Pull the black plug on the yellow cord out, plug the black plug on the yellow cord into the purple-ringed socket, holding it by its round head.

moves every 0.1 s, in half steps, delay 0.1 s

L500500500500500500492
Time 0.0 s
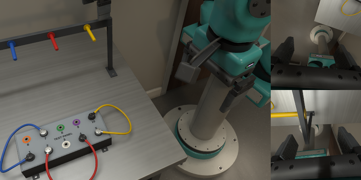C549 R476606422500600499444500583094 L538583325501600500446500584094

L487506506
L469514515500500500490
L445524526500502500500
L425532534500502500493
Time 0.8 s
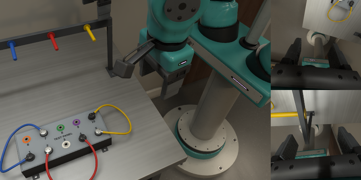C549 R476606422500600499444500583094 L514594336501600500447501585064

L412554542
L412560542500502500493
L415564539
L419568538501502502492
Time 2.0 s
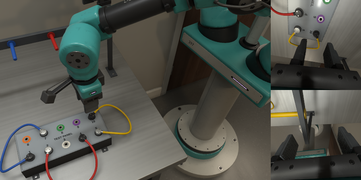C549 R476606422500600499444500583094 L475640356500600500450500587041

hold
hold
L498518499500498500491
L493538498
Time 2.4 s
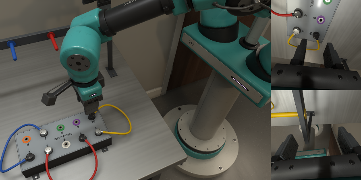C549 R476606422500600499444500583094 L475641356500600500450500586041

L493550498500496500500
L493552498500496500500
L495548497
L496536499500498500500
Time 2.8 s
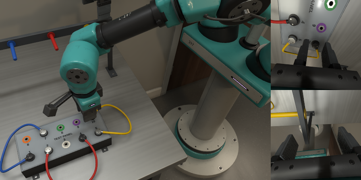C549 R476606422500600499444500583094 L473651355500600500448500585032

L498524501
L500516500
L500508500
L500504500
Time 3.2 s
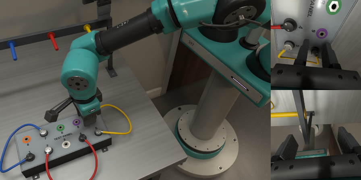C549 R476606422500600499444500583094 L473657355500600500447500585032

hold
L500500500500500500468
hold
hold
hold
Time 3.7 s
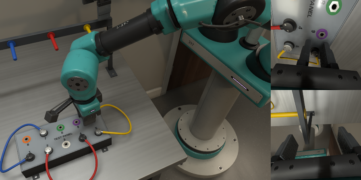C549 R476606422500600499444500583094 L473657355500600500447500585025

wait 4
L500496500
L500494500
L500490500
L500486500500498500500
L502484499500488500500
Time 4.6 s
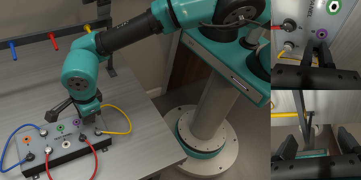C549 R476606422500600499444500583094 L473657355500600500447500585017

L501484498500478500500
L503484497500470500500
L503484497502466499500
L503486497502468499500
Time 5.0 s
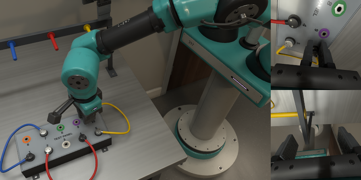C549 R476606422500600499444500583094 L473656355500600500437500578017

L501486498500472500500
L502484499500482500500
L500488500
hold
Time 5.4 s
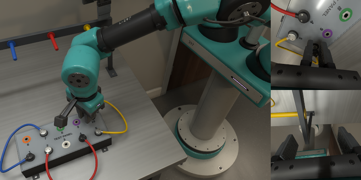C549 R476606422500600499444500583094 L474653354500600500421500562017

hold
hold
L501490502
L500476500
